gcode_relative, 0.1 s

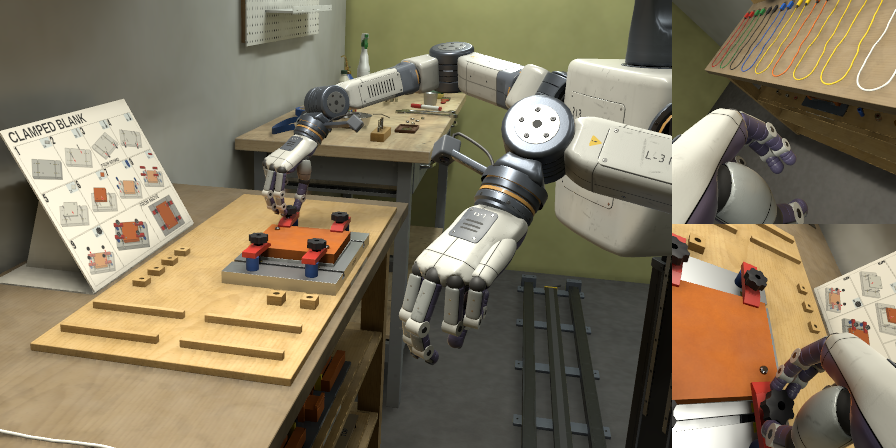R 546 -367 90, 3 3 -100, 84 55 4, 26, tips 15 26 124, 24 66 125, 6 67 125, -10 43 56, -22 42 51. L 505 413 166, 4 0 -100, -85 -53 -4, 32, tips 15 -23 124, 23 -70 126, 6 -70 125, -10 -40 66, -22 -39 59. Base. Camera 752 1081 494, -20 -94 -29, -98 20 3

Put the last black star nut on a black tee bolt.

T1 G91 G1 X-0.2 Y0.5 Z0.0 A0.0 B0.1 C-6.8 S10.7
T1 M100 (thumb) 0.1 0.9 -0.5
T2 G91 G1 X0.0 Y0.0 Z0.0 A0.0 B0.0 C0.0 S31.7
